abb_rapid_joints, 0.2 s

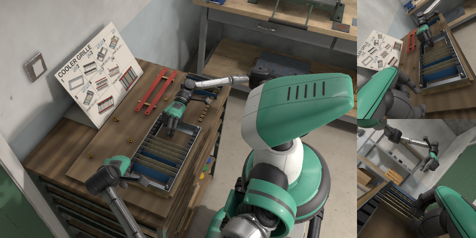R joints 64 59 -60 105 144 -50 -77, 462 -58 72, 3 65 -76, -2 76 65, 6, tips 15 37 124, 24 58 125, 7 58 125, -10 43 56, -22 41 51. L joints 125 73 -94 100 128 -78 -41, 471 257 200, 0 -6 -100, -33 94 -6, 12, tips 15 -28 124, 15 -66 126, 7 -44 74, -10 -40 66, -21 -39 60. Torso joints 202. Base. Camera 121 662 1080, 26 -60 -75, -91 -40 1
T_ROB_R: MoveAbsJ [63.8,59.1,-59.9,105.5,143.5,-50.3,-77.4], vmax, fine, tool0;
T_ROB_R: g_MoveTo 5.8;
T_ROB_R: Set_thumb [15.1,36.9,124.2];
T_ROB_R: Set_index [24.0,57.9,125.0];
T_ROB_R: Set_middle [7.4,57.5,124.9];
T_ROB_R: Set_ring [-9.8,42.8,56.1];
T_ROB_R: Set_little [-21.8,41.4,51.3];
T_ROB_L: MoveAbsJ [125.2,73.4,-94.3,100.1,127.9,-78.0,-40.5], vmax, fine, tool0;
T_ROB_L: g_MoveTo 12.2;
T_ROB_L: Set_thumb [15.1,-27.6,124.2];
T_ROB_L: Set_index [15.0,-66.2,125.5];
T_ROB_L: Set_middle [6.6,-43.6,74.2];
T_ROB_L: Set_ring [-9.9,-40.5,65.6];
T_ROB_L: Set_little [-21.4,-39.3,59.7];
Set_torso [202.2];
Set_base [0.0,0.0,0.0];

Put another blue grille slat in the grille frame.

T_ROB_R: MoveAbsJ [66.2,64.3,-59.3,105.0,143.3,-55.9,-75.6], vmax, fine, tool0;
T_ROB_R: g_MoveTo 7.4;
T_ROB_R: Set_thumb [15.3,36.1,124.0];
T_ROB_R: Set_index [24.0,57.9,125.9];
T_ROB_R: Set_middle [6.4,58.5,124.9];
T_ROB_R: Set_ring [-9.9,41.1,59.6];
T_ROB_R: Set_little [-20.8,39.4,56.3];
T_ROB_L: MoveAbsJ [125.1,73.3,-94.4,100.1,127.9,-77.9,-40.6], vmax, fine, tool0;
T_ROB_L: g_MoveTo 12.3;
T_ROB_L: Set_thumb [15.3,-27.2,124.2];
T_ROB_L: Set_index [14.8,-65.9,125.5];
T_ROB_L: Set_middle [6.6,-43.9,73.8];
T_ROB_L: Set_ring [-9.9,-40.6,65.6];
T_ROB_L: Set_little [-21.2,-39.3,59.8];
Set_base [0.1,0.0,0.0];
